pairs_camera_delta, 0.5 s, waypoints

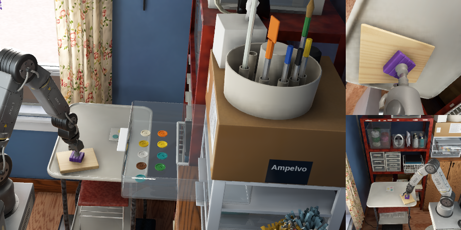R -374 157 2049, 12 70 70, 62 -61 50, 40. Base. Camera 2063, 6 -83 -55

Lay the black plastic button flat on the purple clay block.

position x=+8 y=-102 z=-66 rotation rx=+0.1 ry=+0.0 rz=-0.1
